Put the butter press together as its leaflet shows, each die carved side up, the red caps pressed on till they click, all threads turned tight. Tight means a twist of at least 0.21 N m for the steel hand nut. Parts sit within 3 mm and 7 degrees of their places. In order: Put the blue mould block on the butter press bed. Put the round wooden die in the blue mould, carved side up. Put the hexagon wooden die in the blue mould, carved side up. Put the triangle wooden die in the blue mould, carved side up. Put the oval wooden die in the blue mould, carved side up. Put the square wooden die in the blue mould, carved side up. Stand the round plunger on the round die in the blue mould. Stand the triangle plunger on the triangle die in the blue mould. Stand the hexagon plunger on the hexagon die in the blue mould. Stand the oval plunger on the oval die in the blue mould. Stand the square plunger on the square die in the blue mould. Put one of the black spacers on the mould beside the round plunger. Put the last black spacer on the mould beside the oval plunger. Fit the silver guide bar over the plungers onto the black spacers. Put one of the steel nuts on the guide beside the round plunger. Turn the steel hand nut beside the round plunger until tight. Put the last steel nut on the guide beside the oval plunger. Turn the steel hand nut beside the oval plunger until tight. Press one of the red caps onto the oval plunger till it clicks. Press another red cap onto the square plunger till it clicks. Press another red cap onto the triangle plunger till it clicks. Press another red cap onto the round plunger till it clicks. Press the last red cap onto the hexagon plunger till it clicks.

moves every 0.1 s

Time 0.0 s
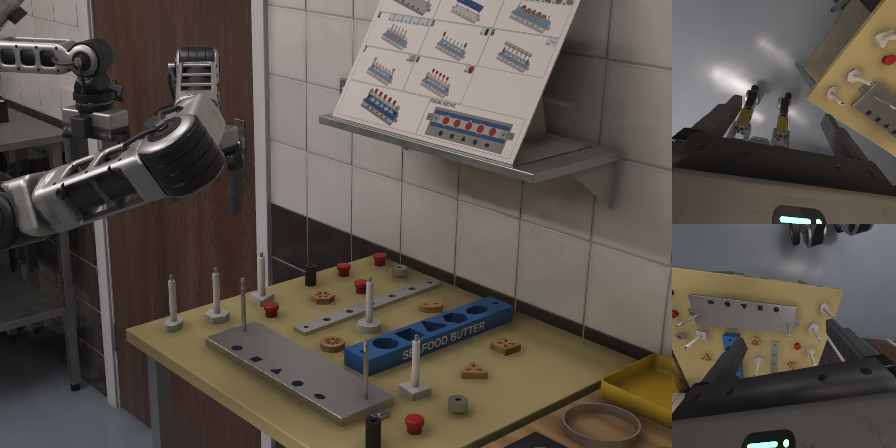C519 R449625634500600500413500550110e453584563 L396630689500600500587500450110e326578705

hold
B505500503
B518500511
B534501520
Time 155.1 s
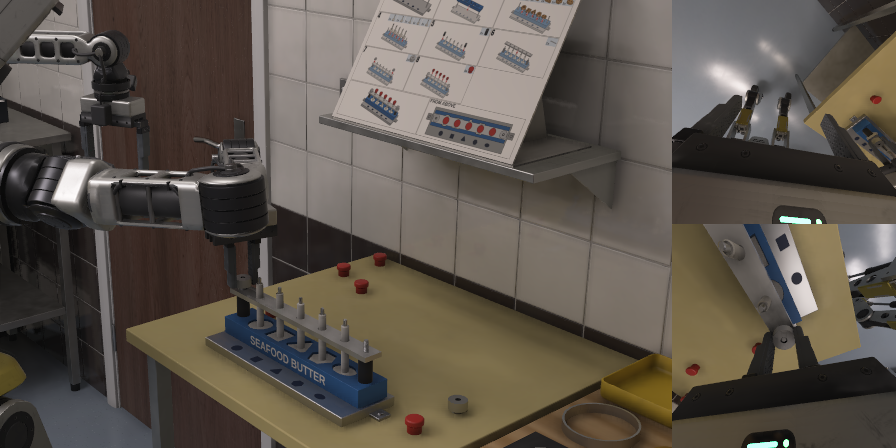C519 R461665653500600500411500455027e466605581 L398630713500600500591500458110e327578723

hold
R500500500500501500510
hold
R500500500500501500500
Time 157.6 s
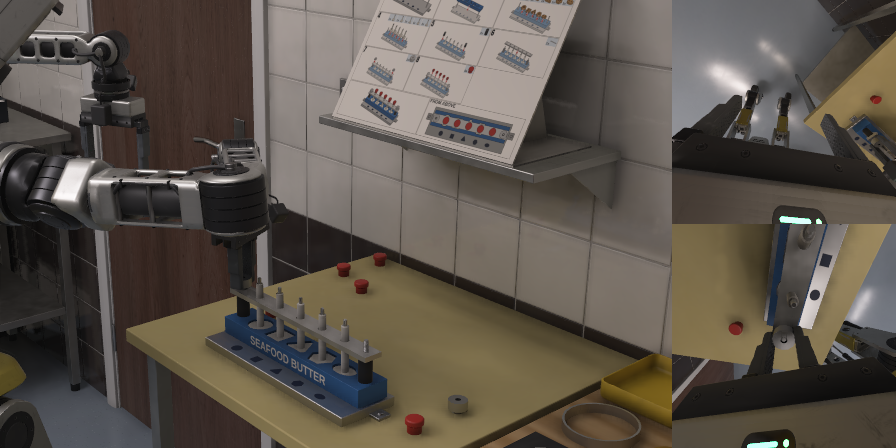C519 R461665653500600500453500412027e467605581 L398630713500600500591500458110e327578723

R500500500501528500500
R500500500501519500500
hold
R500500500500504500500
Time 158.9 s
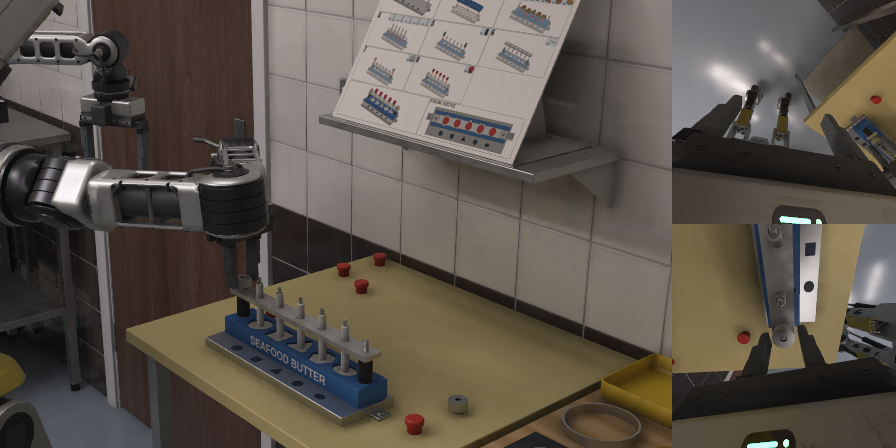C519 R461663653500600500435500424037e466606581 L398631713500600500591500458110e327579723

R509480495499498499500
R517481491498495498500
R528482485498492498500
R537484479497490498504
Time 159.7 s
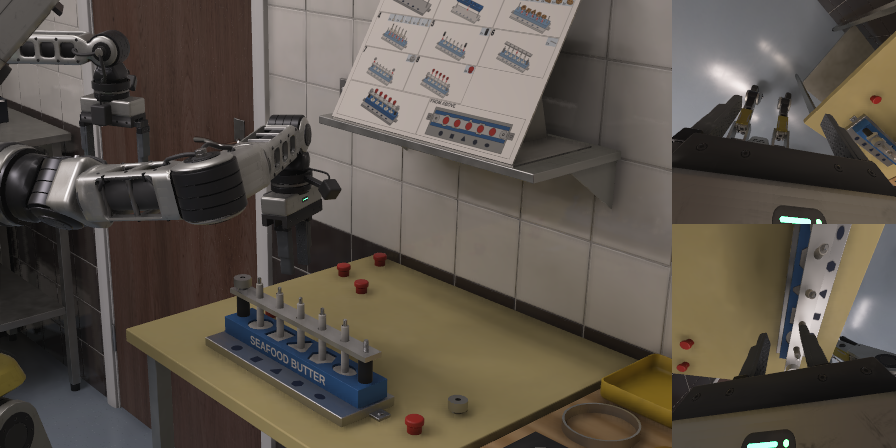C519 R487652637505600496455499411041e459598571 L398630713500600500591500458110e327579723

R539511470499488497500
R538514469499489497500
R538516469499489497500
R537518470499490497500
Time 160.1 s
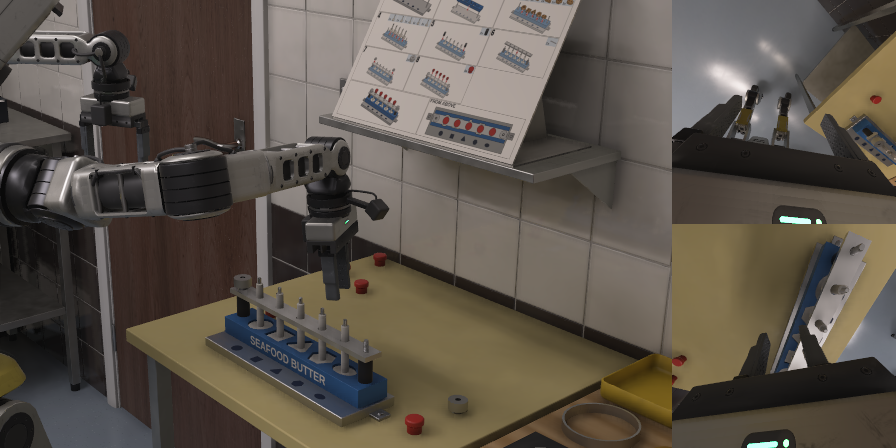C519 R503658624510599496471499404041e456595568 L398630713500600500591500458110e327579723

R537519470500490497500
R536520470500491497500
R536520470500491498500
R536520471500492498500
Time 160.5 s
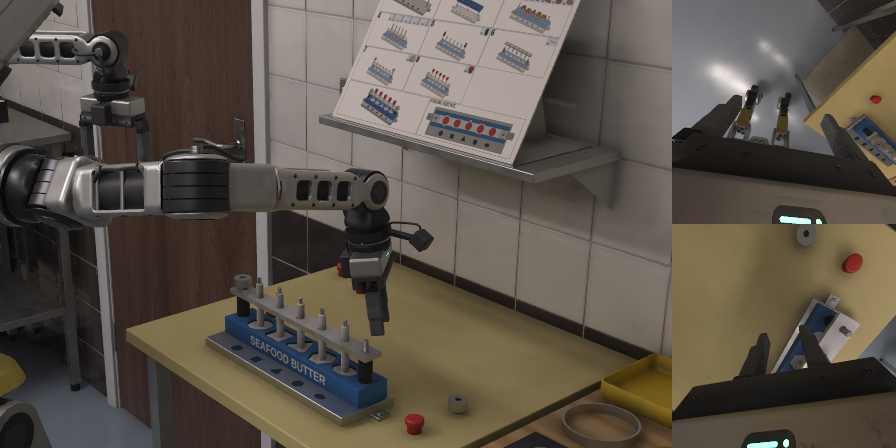C519 R519667610513599498484500401041e456597568 L398630713500600500591500458110e327579723

R537520472500492497500
R537519472500492497500
R536518472500493497500
R534517475500494497500
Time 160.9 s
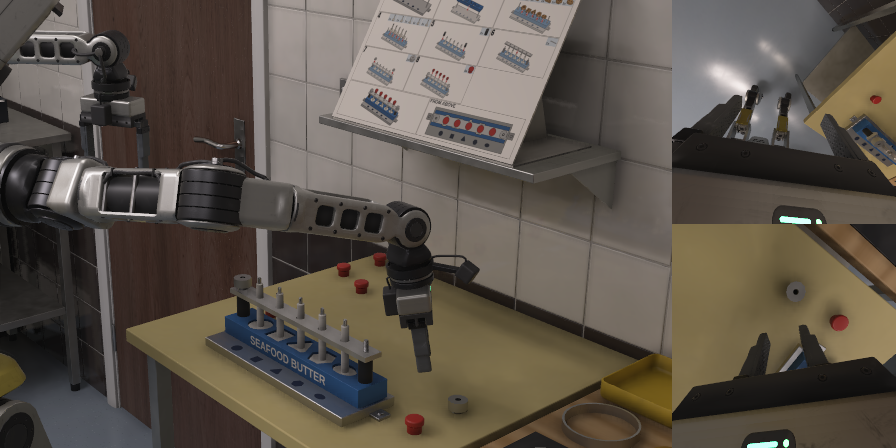C519 R535675598517599499495500400041e461602573 L398630713500600500591500458110e327579723

R528514481500496497500
R520511487500497498500
R510506494500498498500
R503502499
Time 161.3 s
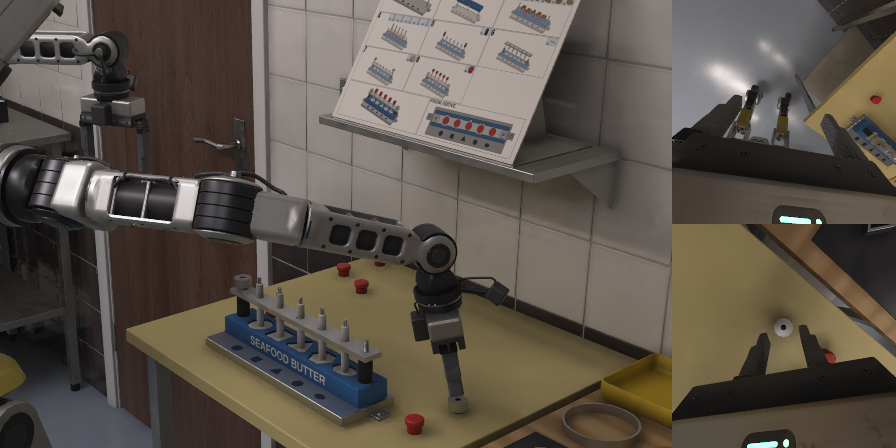C519 R545680591520598500501500400041e465607578 L398630713500600500591500458110e327579723

hold
hold
R502509501
R504517500
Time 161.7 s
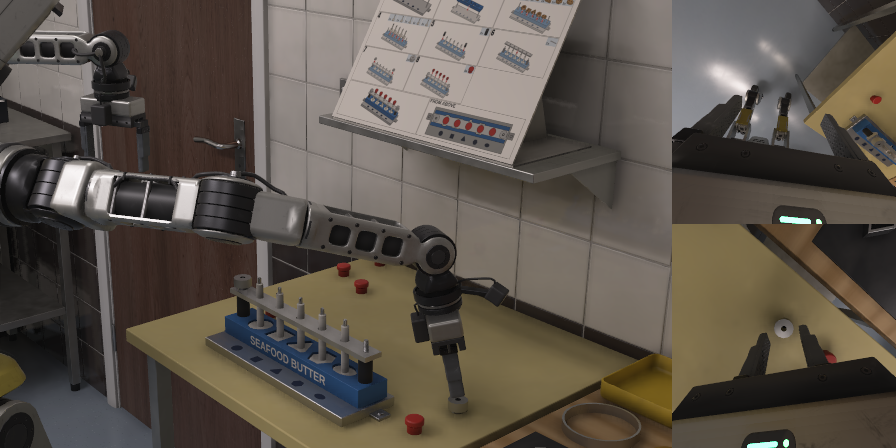C519 R545680591520598500501500400041e465608578 L398630713500600500591500458110e327579723

R505519501
R504515500
R502509500
hold
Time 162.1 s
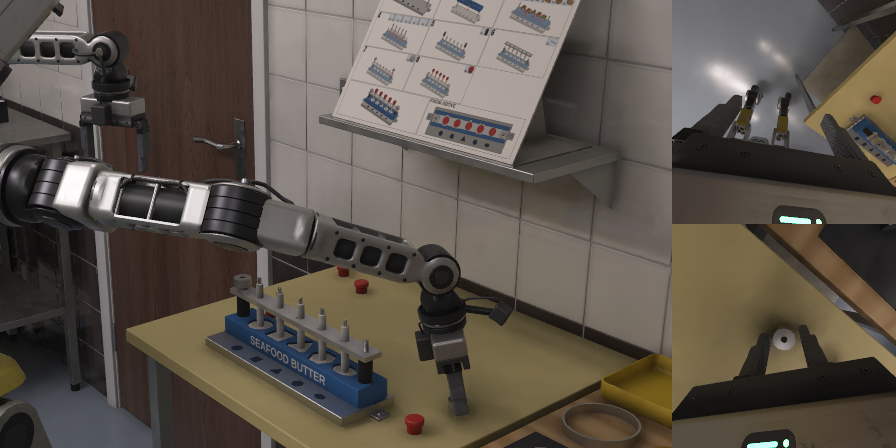C519 R546688591520598500501500400041e467611582 L398630713500600500591500458110e327579723

hold
R500500500500500500460
hold
hold
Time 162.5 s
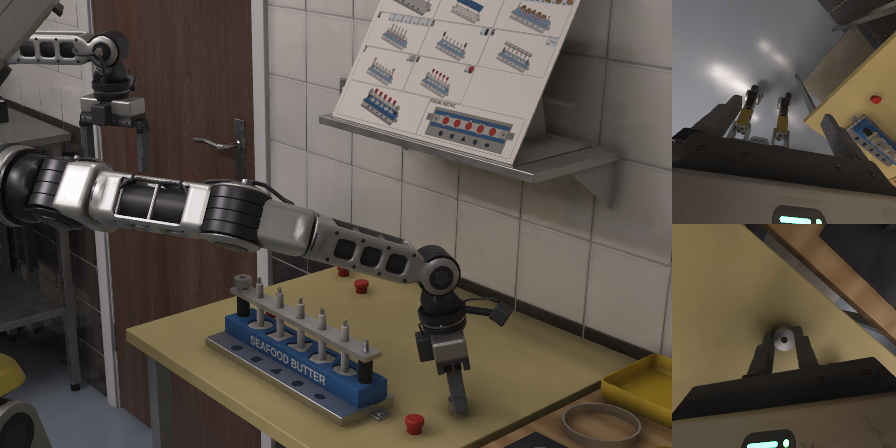C519 R546688591520598500501500400027e467611582 L398630713500600500591500458110e327579723

hold
R499499500
R497493500
R495485501500499501500
R487478502499495502500
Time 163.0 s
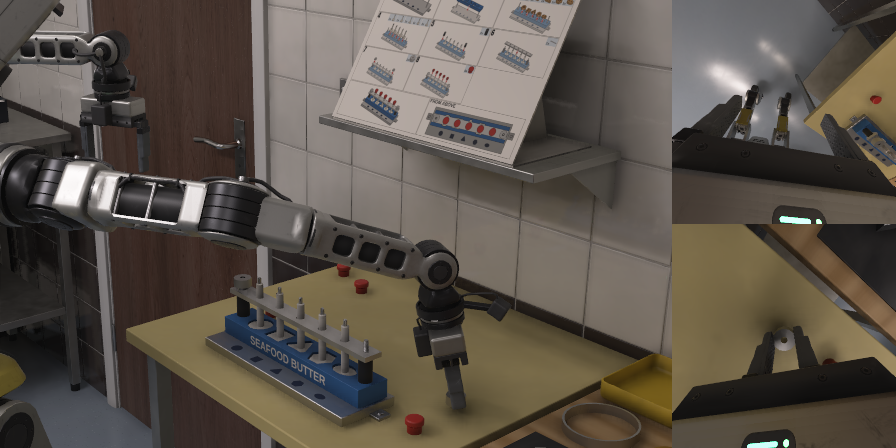C519 R545685592519598500501500400027e466609580 L398630713500600500591500458110e327579723

R479473503499491503500e485485478
R474466502499488504500
R473461500500486504500
R471461498500485503500
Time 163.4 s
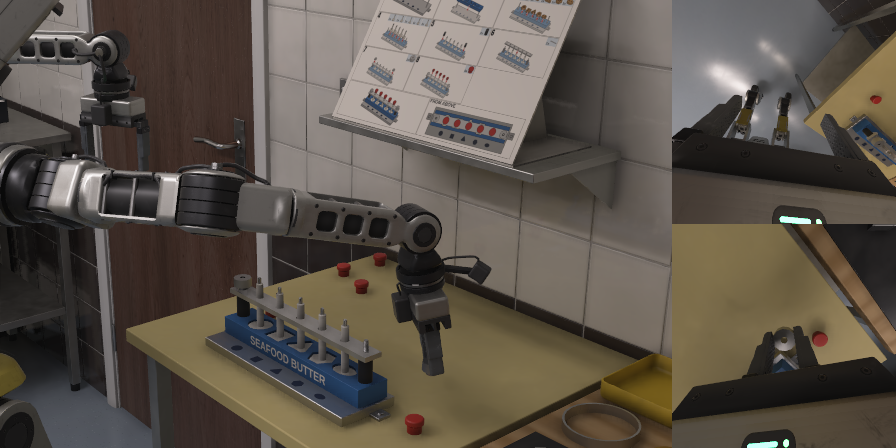C519 R535670592515599502518499402027e459602570 L398630713500600500591500458110e327579723

R469463498501484502500
R465470500501486500500
R462478503502488498500e467487474
R465487505502491497500
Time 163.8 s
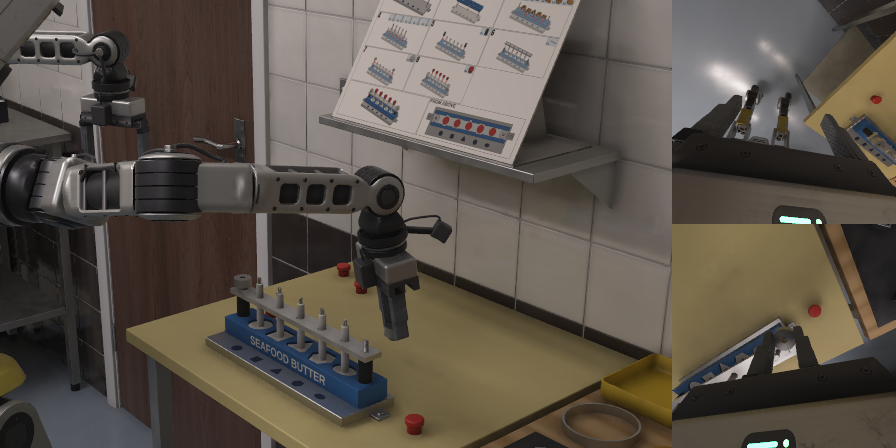C519 R520657592515599506538500407027e447594560 L398630713500600500591500458110e327579723

R472496504502495497500
R483504503501497498500
R493508502
hold
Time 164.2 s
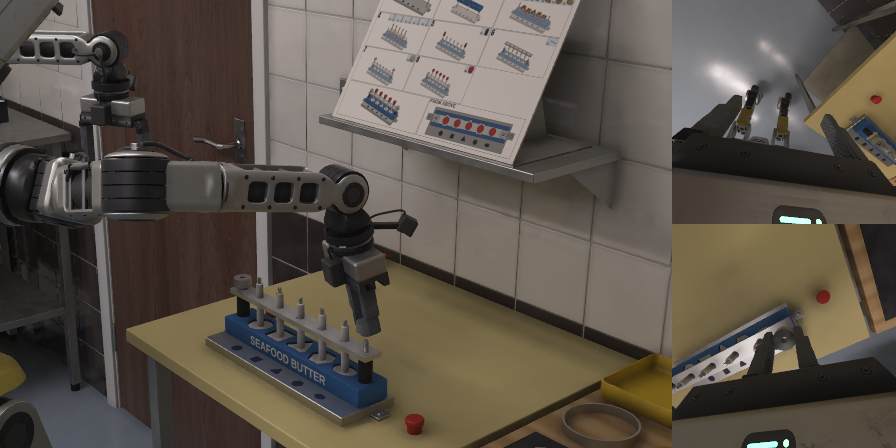C519 R512658593518598508543500410027e439592555 L398630713500600500591500458110e327579723

R500502501
hold
hold
R500502500
R500505500
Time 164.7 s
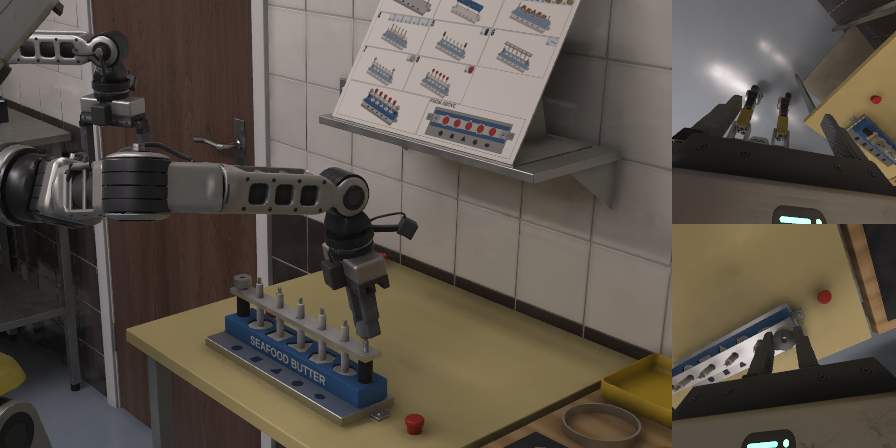C519 R512659594518598508543500410027e440592555 L398630713500600500591500458110e327579723

R500506500
R500505500
R500505500
R500506500
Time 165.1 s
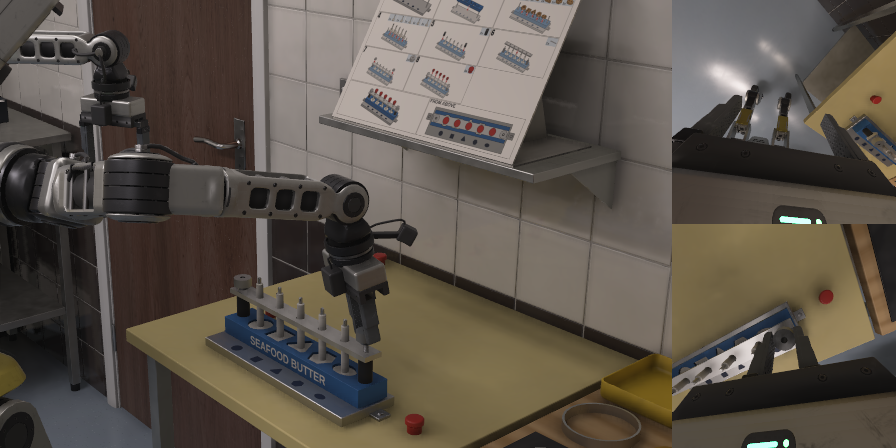C519 R512661594518598508543500410027e440593555 L398630713500600500591500458110e327579723

R500506500
R500505500
hold
hold
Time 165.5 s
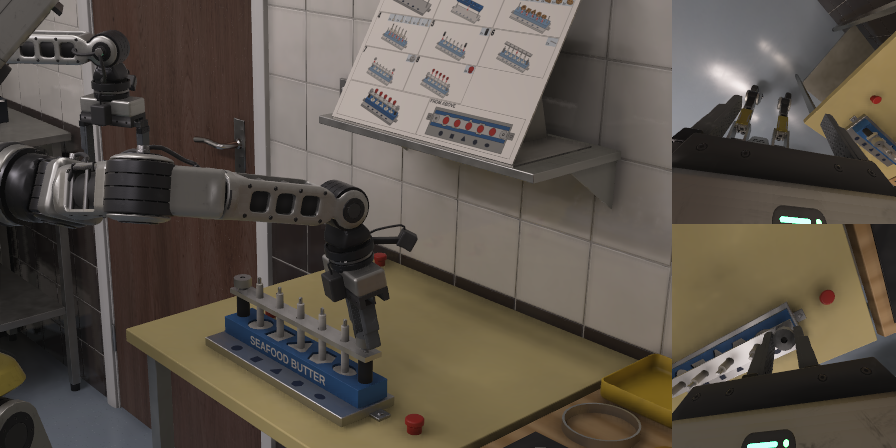C519 R512663594518598508543500410027e440593555 L398630713500600500591500458110e327579723

hold
R500502500500500501510
hold
hold
hold
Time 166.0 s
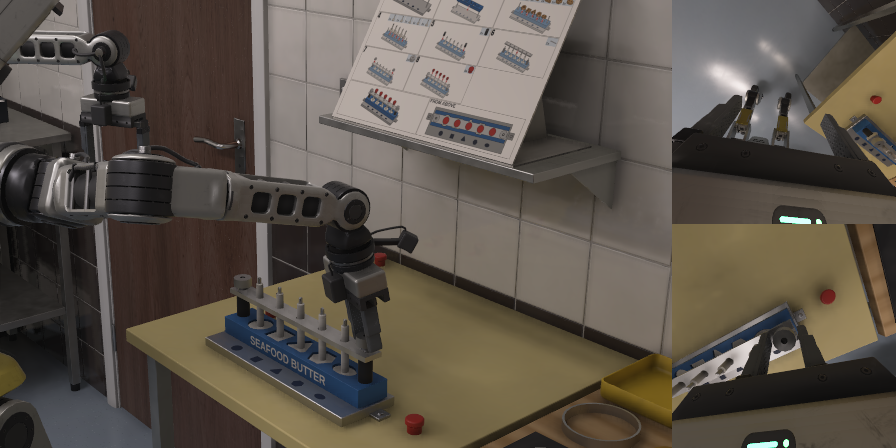C519 R512663594517598508543500410037e441593555 L398631713500600500591500458110e327579723

R499500500500500501500
R499500500499500504500
R499500500497500507500
R499500500496500509500
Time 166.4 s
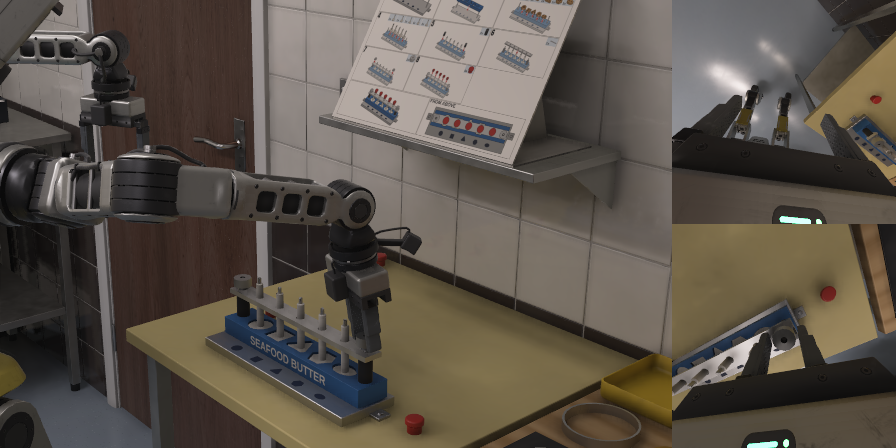C519 R512663594512599506543501410037e443593557 L398630713500600500591500458110e327579723

R499500500496500510500
R499500500496500508500
R500500500497489505500
R500500499498469502500
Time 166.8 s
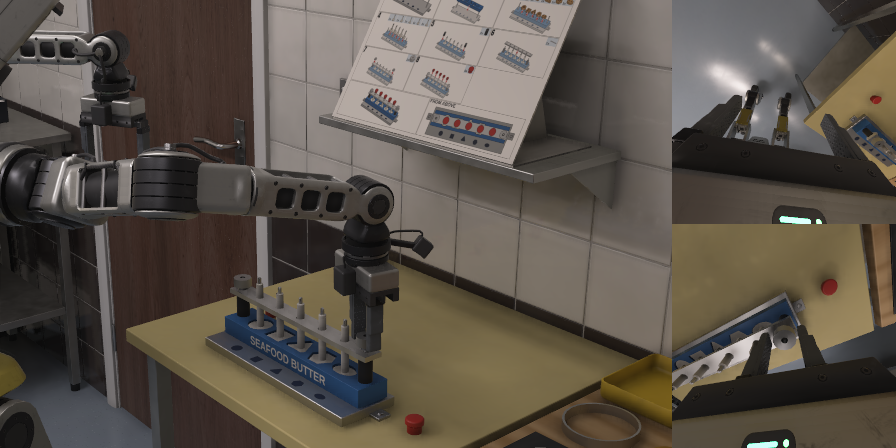C519 R512663594500600501549501413037e448594561 L398630713500600500591500458110e327579723

R500500499499455500500e501508498
R500500500500451500500
R500500501500450500500
R500501500500450500500
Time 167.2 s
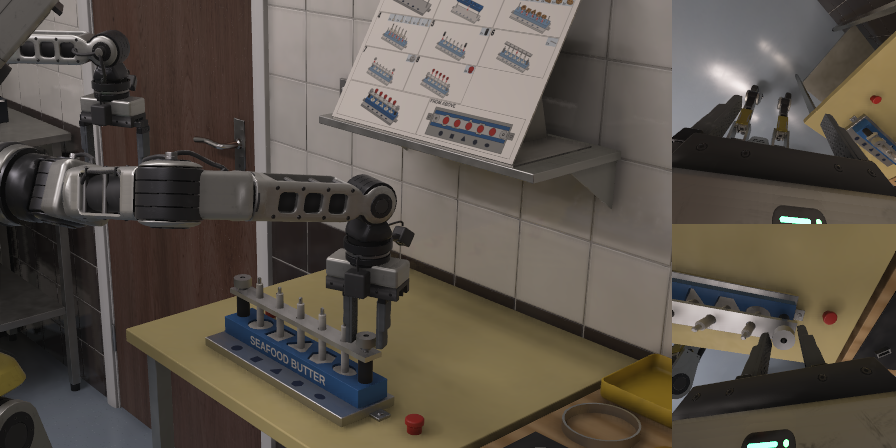C519 R512663593500600500594500465037e449596560 L398630713500600500591500458110e327578723

R500501500500451500500
R500500500500451500500e501506499
R500500500500450500500
R500500500500450500500
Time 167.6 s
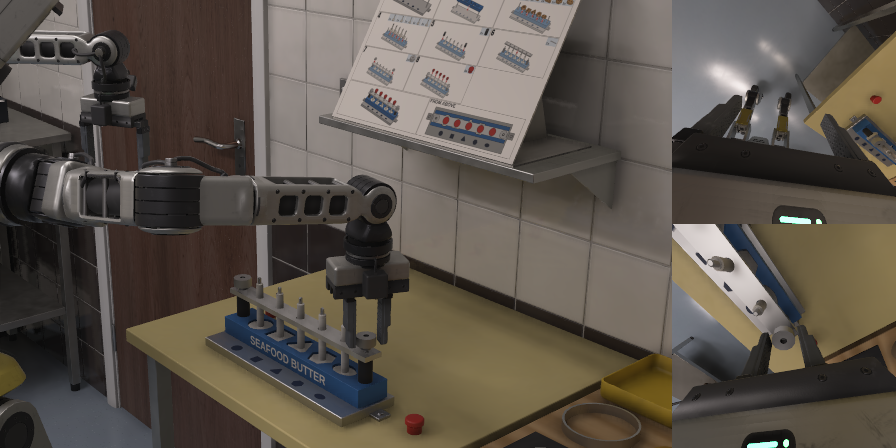C519 R512663593500600500592500538037e449598560 L398630713500600500591500458110e327579723

R500500500500450500500
R500500500500450500500e499506498
R500500500500451500500
R500500500500451500500
